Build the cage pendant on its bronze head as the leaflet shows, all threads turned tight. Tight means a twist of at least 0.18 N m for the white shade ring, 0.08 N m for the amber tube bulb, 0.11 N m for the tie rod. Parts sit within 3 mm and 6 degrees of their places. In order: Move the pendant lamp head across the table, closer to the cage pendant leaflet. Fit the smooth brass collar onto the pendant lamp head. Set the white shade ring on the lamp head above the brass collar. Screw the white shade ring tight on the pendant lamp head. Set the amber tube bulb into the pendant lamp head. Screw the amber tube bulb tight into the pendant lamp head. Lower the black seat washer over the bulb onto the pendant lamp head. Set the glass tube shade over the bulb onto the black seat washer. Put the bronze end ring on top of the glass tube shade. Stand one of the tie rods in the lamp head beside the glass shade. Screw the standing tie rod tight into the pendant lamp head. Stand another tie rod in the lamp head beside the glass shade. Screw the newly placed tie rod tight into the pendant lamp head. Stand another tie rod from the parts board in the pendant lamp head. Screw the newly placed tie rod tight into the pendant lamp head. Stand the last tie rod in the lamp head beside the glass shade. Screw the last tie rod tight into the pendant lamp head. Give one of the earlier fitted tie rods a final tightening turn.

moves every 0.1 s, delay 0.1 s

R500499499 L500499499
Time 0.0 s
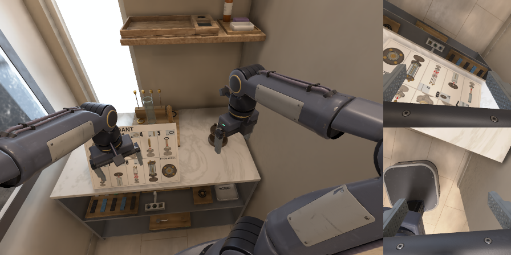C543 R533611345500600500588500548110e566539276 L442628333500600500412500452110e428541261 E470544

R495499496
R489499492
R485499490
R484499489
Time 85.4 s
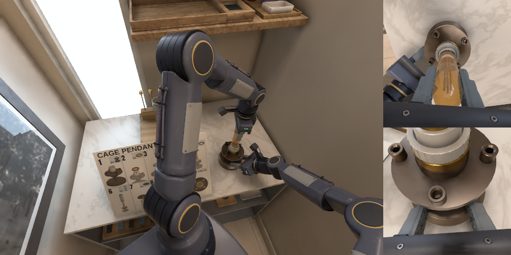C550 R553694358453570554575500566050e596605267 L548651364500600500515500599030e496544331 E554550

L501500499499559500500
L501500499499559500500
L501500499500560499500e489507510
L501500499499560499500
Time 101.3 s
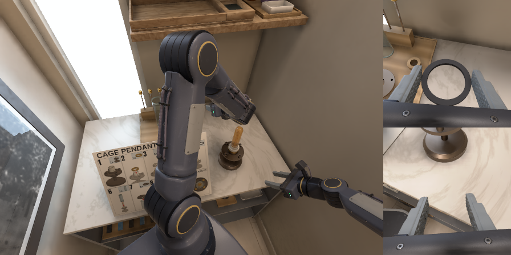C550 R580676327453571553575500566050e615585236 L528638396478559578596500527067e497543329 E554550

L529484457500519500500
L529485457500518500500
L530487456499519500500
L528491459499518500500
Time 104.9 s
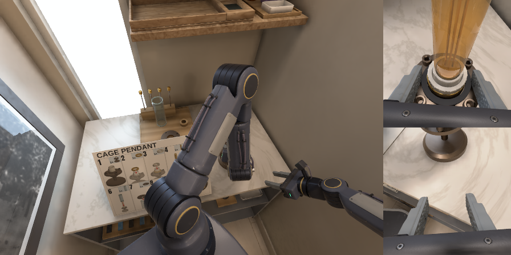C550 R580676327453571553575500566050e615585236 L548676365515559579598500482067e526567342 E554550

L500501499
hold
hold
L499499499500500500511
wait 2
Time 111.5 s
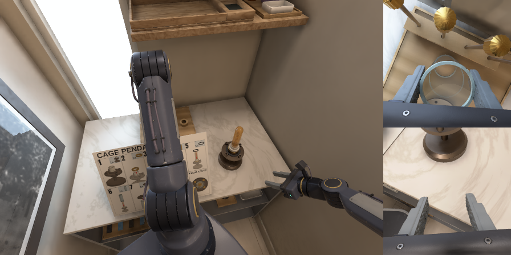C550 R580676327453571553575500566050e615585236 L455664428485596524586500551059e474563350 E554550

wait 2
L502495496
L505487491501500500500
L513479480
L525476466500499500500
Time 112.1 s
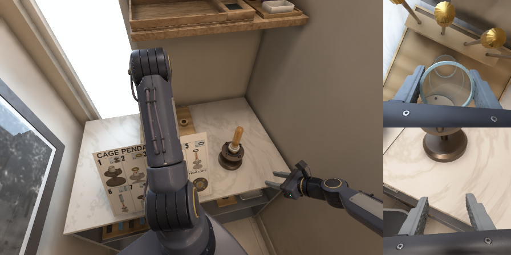C550 R580676327453571553575500566050e615585235 L457661425485596525586500552059e474560348 E554550

L535473460500498500500
L539469462500497500500
L540466466499496500500
L541463470499495500500
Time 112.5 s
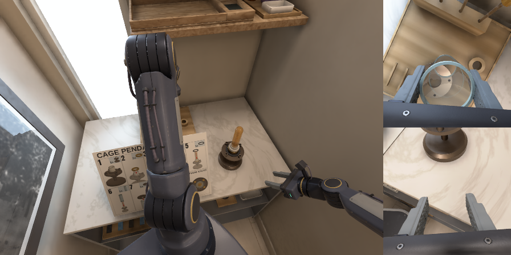C550 R580676327453571553575500566050e615585236 L474647408484596525583500555059e479544331 E554550

L541462473500494500500
L543460474500494500500
L543459475500494499500
L542460475500494499500
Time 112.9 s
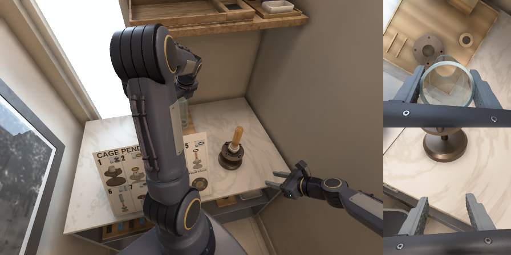C550 R580676327453571553575500566050e615585236 L490633398482596523579500561059e479538321 E554550

L542460475500495500500
L543459475500495500500
L543460475500494500500
L543459475500494500500
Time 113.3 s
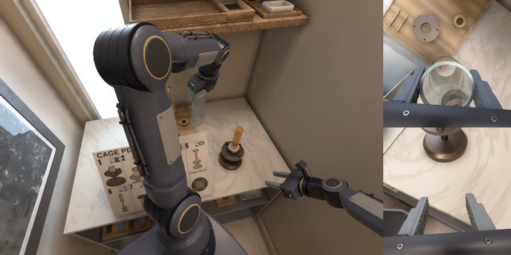C550 R580676327453571553575500566050e615585236 L510614386480596522573500568059e476535313 E554550

L544459475500494500500
L542461476500495500500
L543461475500495500500
L543461474500494500500
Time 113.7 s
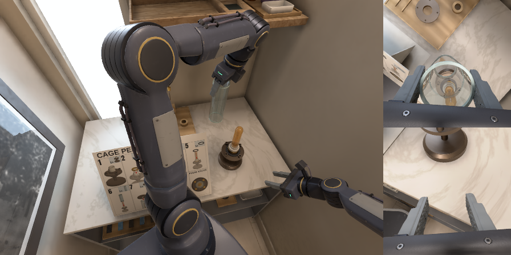C550 R580676327453571553575500566050e615585236 L526599377479596520568500573059e479534313 E554550

L543473474500494500500
L542494475500495499500
L532511481500496499500
L515522490
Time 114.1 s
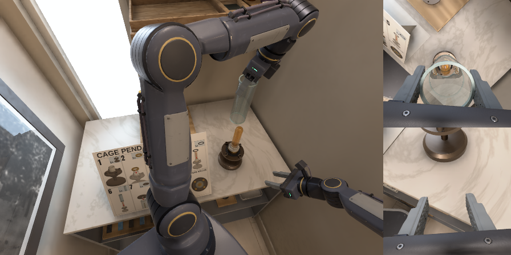C550 R580676327453571553575500566050e615585236 L544592366477596518562499579059e488535316 E554550

L503521497
L499510499
hold
hold
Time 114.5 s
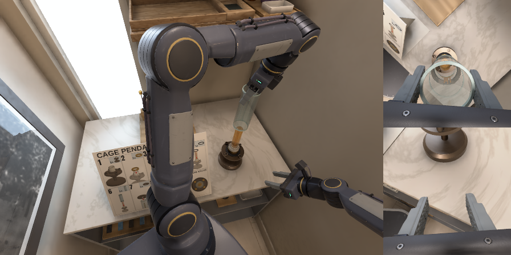C550 R580676327453571553575500566050e615585236 L546599365477596518561499579059e490536317 E554550

L500509498
L500520498499500501500
L500531499
L500538499
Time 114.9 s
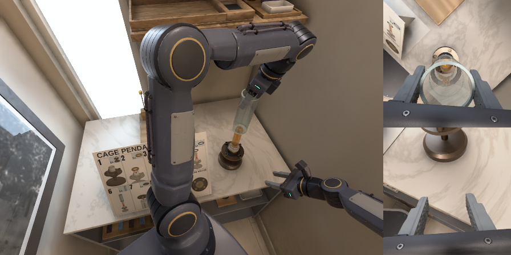C550 R580676327453571553575500566050e615585236 L546607365476596517561501579059e492536318 E554550

L500542499
L499544499
L499543498
L500539498
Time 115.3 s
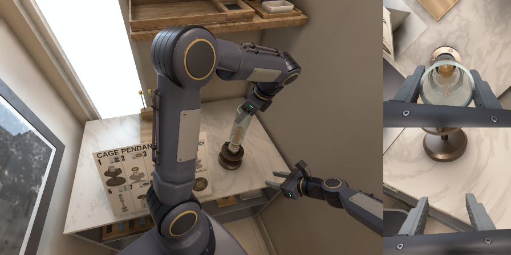C550 R580676327453571553575500566050e615585236 L546625365476596517561501579059e495538320 E554550

L500530498
L500520499
L499509499
L499502499
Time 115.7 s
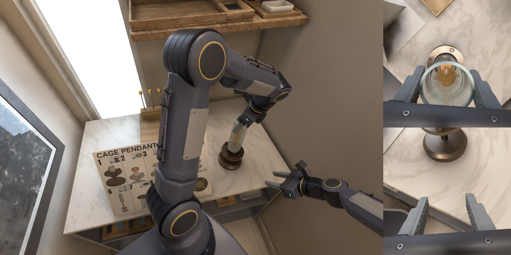C550 R580676327453571553575500566050e615585236 L546637365476596517561501579059e500540323 E554550

hold
hold
L500502499
L500506499
L500508499501500500500
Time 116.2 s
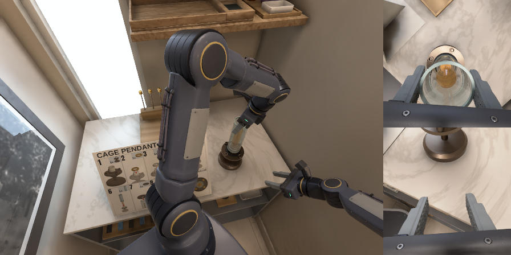C550 R580676327453571553575500566050e615585236 L546638365477596517561501579059e500540324 E554550

L500507498
L500506498
L499506499
L499504499
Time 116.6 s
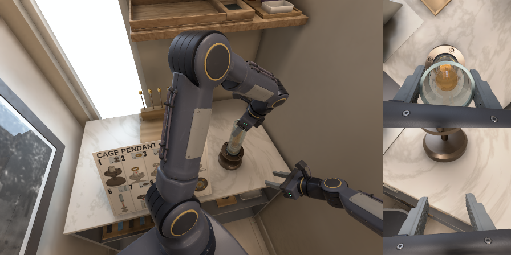C550 R580676327453571553575500566050e615585236 L546642365477596518561500579059e502541325 E554550

hold
hold
L500501499500500500511
hold
hold
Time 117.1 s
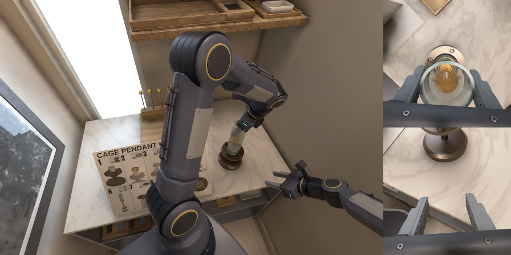C550 R580676327453571553575500566050e615585236 L546643365477596518561500579062e502542325 E554550

hold
L500493499
L500482499
L499474499
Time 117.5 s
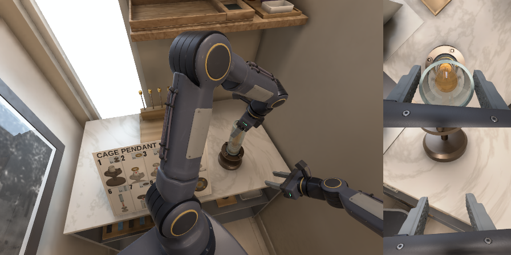C550 R580676327453571553575500566050e615585236 L546640365477596518561500579070e501541324 E554550

L497470499500500499500
L485473501499502498500
L466479505499505496500
L451488507498507495540
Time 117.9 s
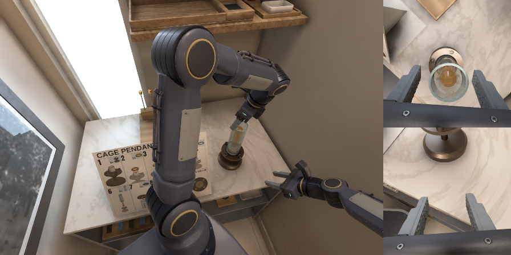C550 R580676327453571553575500566050e614585236 L542630366479596518563499578070e495538321 E554550

L446494508497508495500
L446498508497508495500
R500500499 L445499508496508495500
L445499507496508496500
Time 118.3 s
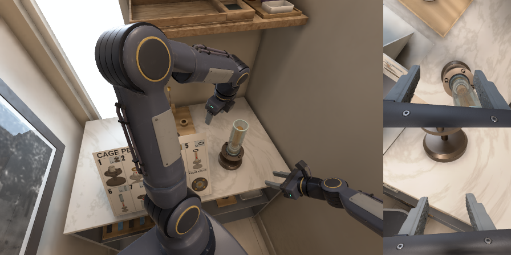C550 R580676327453571553575500566050e615585236 L519628370489598515571497570080e477535313 E554550

L445500507496508496500
L445500508495508496500
L445500508495508497500
L445504509495508498500
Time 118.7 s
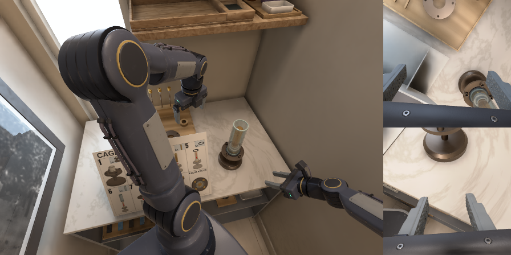C550 R580676327453571553575500566050e615585236 L492628375498600508580497560110e468533305 E554550

L446512510495508498500
L455524513495507499500
L468538516497505500500
L482547517499503500500
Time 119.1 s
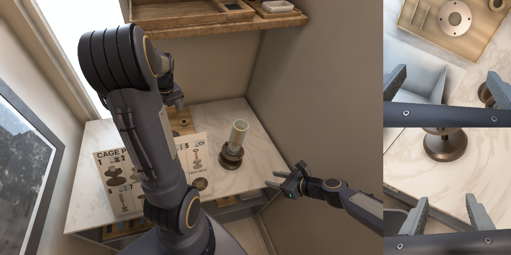C550 R580676327453571553575500566050e615585236 L474636381500600501585499553110e472535311 E554550

L492552516
L498554516
L501556516
L502555516
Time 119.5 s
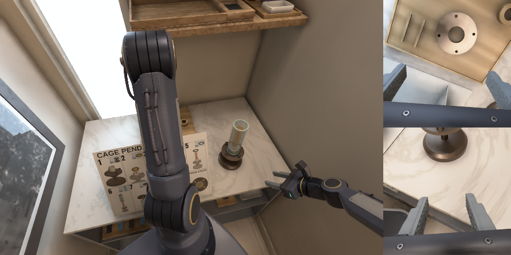C550 R580676327453571553575500566050e615585236 L470659388500600500586500552110e479543330 E554550

L502555515500500500500e501536539
L502546513e495533531
L502535510e493527522
L502522506e494517513
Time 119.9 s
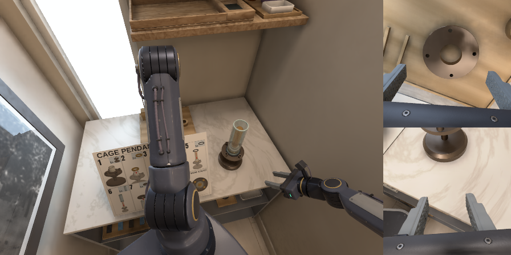C550 R580676327453571553575500566050e615585235 L471683395500600499586500552110e479561349 E554550

hold
hold
hold
L500499499
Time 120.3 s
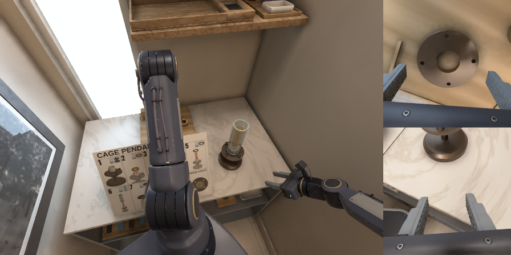C550 R580676327453571553575500566050e615585236 L471685396500600500586500551110e478563350 E554550

L500504500
L500511500
L500519499
L500524499e495517511
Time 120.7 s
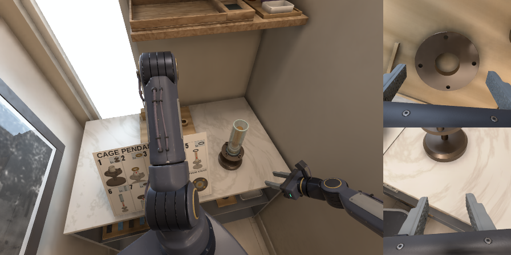C550 R580676327453571553575500566050e615585236 L471689396500600500586500551110e478564351 E554550

L500522499e493517510
L500517500
L500510499
hold
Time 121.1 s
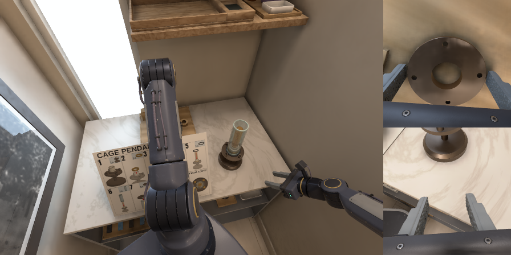C550 R580676327453571553575500566050e615585236 L471698396500600500586500551110e476572356 E554550

hold
hold
L500499499501500500496
hold
hold
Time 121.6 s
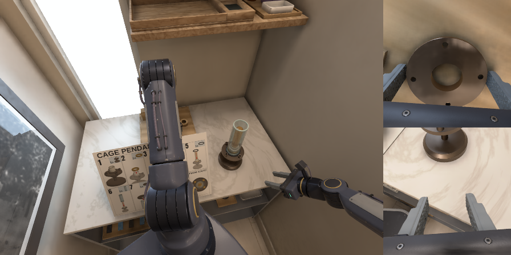C550 R580676327453571553575500566050e615585236 L471698396500600500586500551110e476572356 E554550

hold
L500499499500500500496
hold
hold
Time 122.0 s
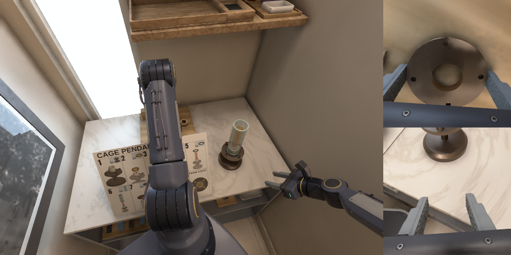C550 R580676327453571553575500566050e615585236 L471698396500600500586500551105e476572356 E554550

hold
L500492498
L500481497
L499466494
L499452489
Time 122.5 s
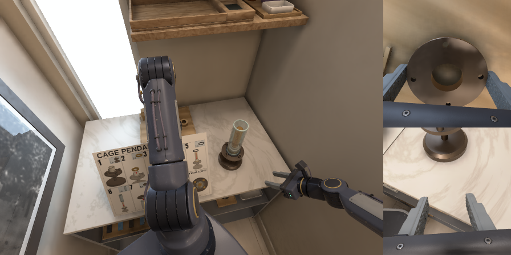C550 R580676327453571553575500566050e615585235 L471693395500600500586500551105e476569354 E554550

L500444486
L500443485
L500441485
L499442484
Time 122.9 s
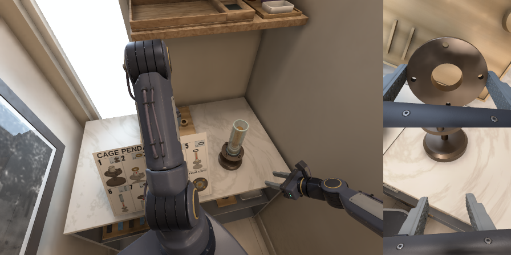C550 R580676327453571553575500566050e615585236 L471666389500600501586499551105e474549336 E554550

L499442485
L499442485
L502441484
L507443483
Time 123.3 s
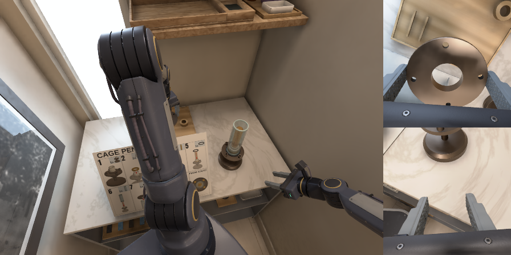C550 R580676327453571553575500566050e615585236 L471644384500600501586499551105e473539322 E554550

L518449483
L533457483500501500500
L545472484
L554484485500501500500
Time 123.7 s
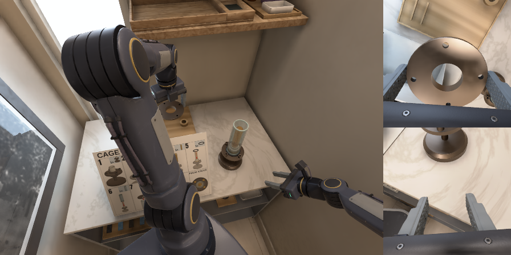C550 R580676327453571553575500566050e615585236 L482624377500600501586499551105e469533307 E554550

L556494487499502500500
L557498488
L558499488500501500500
L559499487
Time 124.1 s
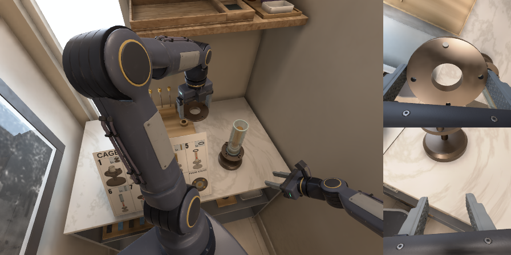C550 R580676327453571553575500566050e615585236 L506622371499600500587501549105e469534307 E554550

L559499487500502499500
L558499487500502499500
L558501487
L556504488500501499500
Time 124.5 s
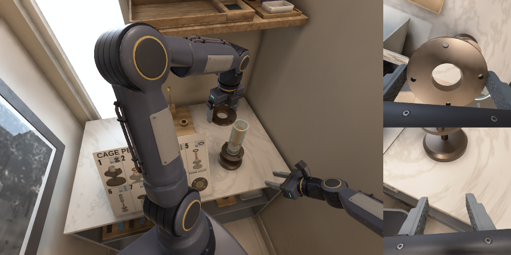C550 R580676327453571553575500566050e615585236 L531622365499600500588500547105e475535315 E554550

L547508490
L530512493501501500500
L515511496
L505505498
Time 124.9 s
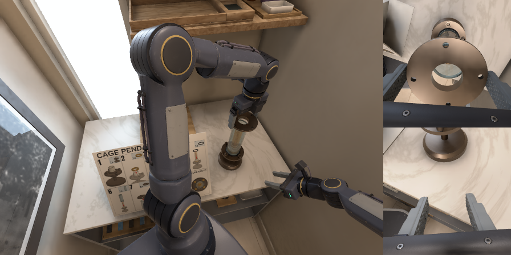C550 R580676327453571553575500566050e615585236 L549627361499600501589500546105e485539323 E554550

hold
hold
hold
L497503501499501499500
L495507504
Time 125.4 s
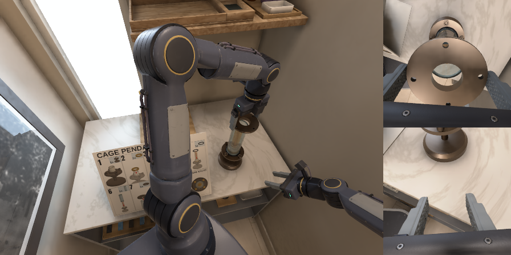C550 R580676327453571553575500566050e615585236 L549628361499600501589500546105e487539324 E554550

L496509504
L497509503
L498508501
L499507499
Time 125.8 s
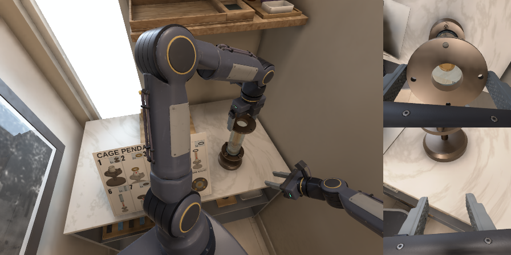C550 R580676327453571553575500566050e615585236 L548632363500600500589500545105e487540326 E554550

L499504499
hold
hold
L500500499500500500510
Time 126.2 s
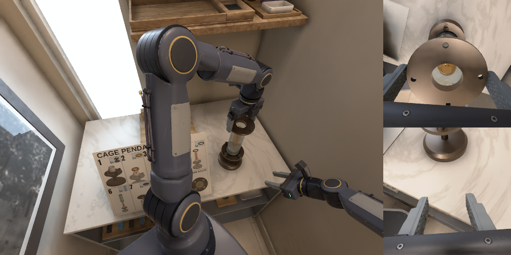C550 R580676327453571553575500566050e615585236 L548634364500600500589500545105e488540326 E554550

hold
hold
hold
L499498499
L499487499
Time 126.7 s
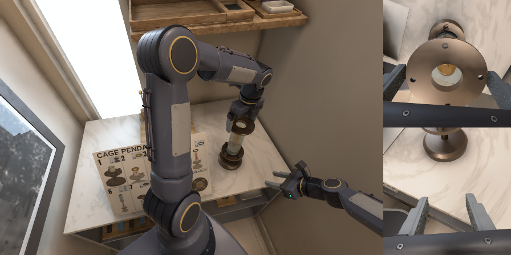C550 R580676327453571553575500566050e615585236 L548634364500600500589500545110e488540326 E554550

L498475499501500500500
L490464501503500499500
L479459504506499497460
L465474509510499495460
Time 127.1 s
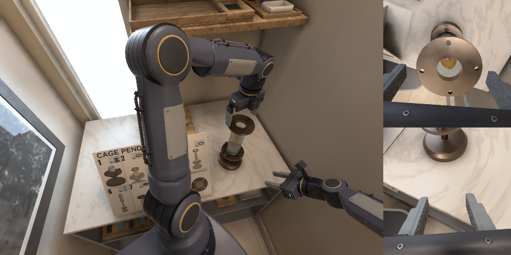C550 R580676327453571553575500566050e615585236 L545623365502600503589497545110e484538322 E554550

L454496514514499496460
L451510519516498498500
L452514522516498500460
L454515527516498503460
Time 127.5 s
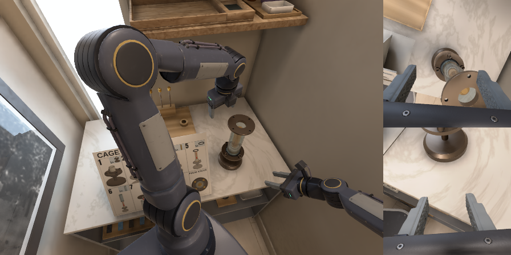C550 R580676327453571553575500566050e615585236 L526622372507597524587483545076e471534309 E554550

L456514531515498505462
L457513537514497507500
L459512541513497508500
L463511544511497509500
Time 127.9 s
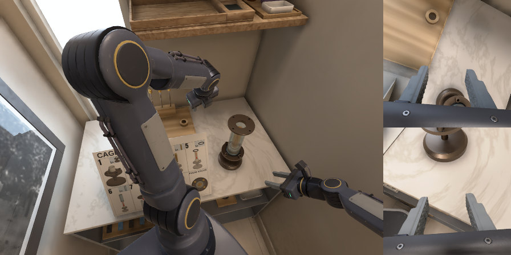C550 R580676327453571553575500566050e615585236 L507628388499590544587480544043e469534307 E554550

L465510546510497510500
L466510548509497511500
L467509549508496511500
L469508549507496511500
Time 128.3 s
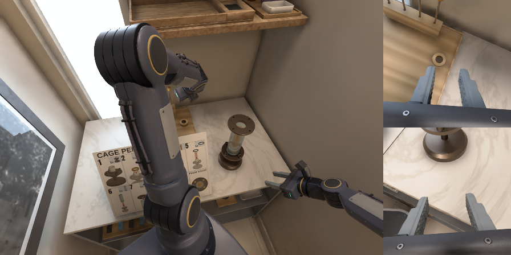C550 R580676327453571553575500566050e615585236 L492633409484582556588486545032e475537317 E554550

L468509549507496511500
L469512548506496511500
L471513544504496511500
L478514534503497508500
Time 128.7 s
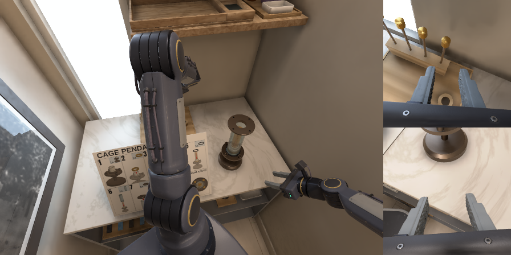C550 R580676327453571553575500566050e615585236 L477639432466572561586498550032e483548336 E554550

L485513523
L492507511
L498501503501500501500
hold
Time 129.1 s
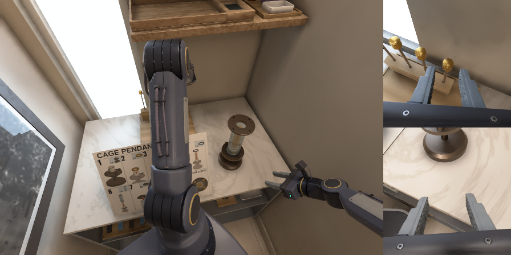C550 R580676327453571553575500566050e615585235 L473643439464570561586500551032e485552342 E554550

hold
hold
hold
L498503503
L496507506
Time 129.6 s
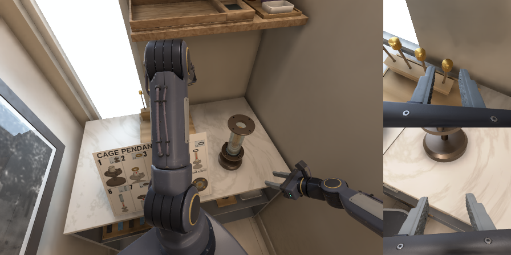C550 R580676327453571553575500566050e615585236 L473644440463570562586500551032e486553343 E554550

L494511510
L493512511
L494511509
L495507505
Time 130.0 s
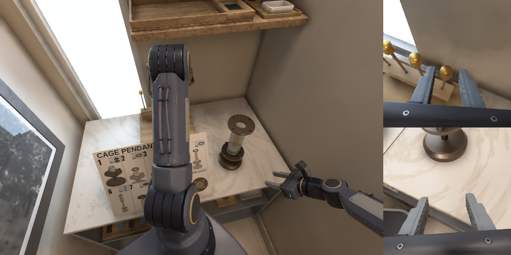C550 R580676327453571553575500566050e615585236 L471649444463570561586500551032e486557346 E554550

L497502502501500499500
hold
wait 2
L500499499500500500497
hold
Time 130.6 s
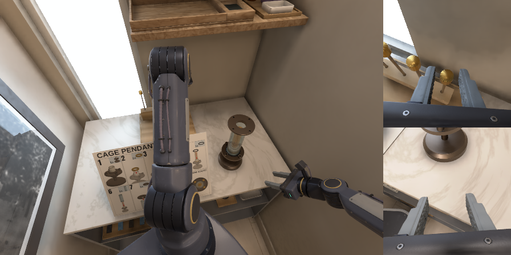C550 R580676327453571553575500566050e615585236 L470650445464570562586499551032e486559348 E554550

hold
L500498498500500500497
hold
L500499498500500500497
